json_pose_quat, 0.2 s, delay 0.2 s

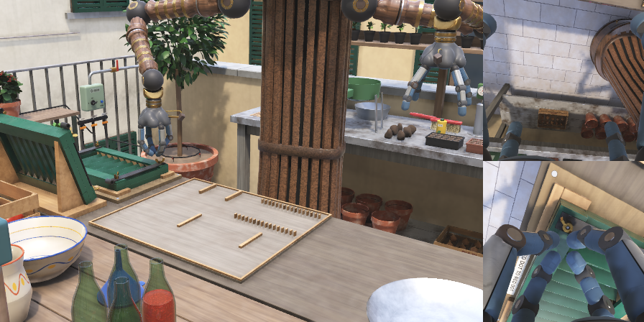R 334 -468 112, 0 0 -100, 83 -55 0, 20, tips 0 -20 178, 19 0 178, 0 19 178, -19 0 177. L 395 549 404, 0 0 -100, 63 -77 0, 195, tips 0 110 179, 110 0 179, 0 -110 179, -110 0 179. Base. Camera 2086 582 728, -89 -35 -31, -37 93 1
{"right": {"position": [0.334, -0.468, 0.112], "rotation": [0.001, -0.881, -0.472, -0.001], "gripper": 0.020, "thumb": [0.000, -0.020, 0.178], "index": [0.019, 0.000, 0.178], "middle": [0.000, 0.019, 0.178], "ring": [-0.019, 0.000, 0.177]}, "left": {"position": [0.395, 0.549, 0.404], "rotation": [0.002, -0.942, -0.337, 0.001], "gripper": 0.195, "thumb": [0.000, 0.110, 0.179], "index": [0.110, 0.000, 0.179], "middle": [0.000, -0.110, 0.179], "ring": [-0.110, 0.000, 0.179]}, "base": [0.000, 0.000, 0.000]}

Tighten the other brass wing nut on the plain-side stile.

{"right": {"position": [0.336, -0.453, 0.112], "rotation": [0.000, -0.763, -0.646, 0.001], "gripper": 0.008, "thumb": [0.000, -0.016, 0.177], "index": [0.014, 0.000, 0.176], "middle": [0.000, 0.014, 0.176], "ring": [-0.015, 0.000, 0.176]}, "left": {"position": [0.396, 0.549, 0.404], "rotation": [0.001, -0.942, -0.337, 0.001]}}
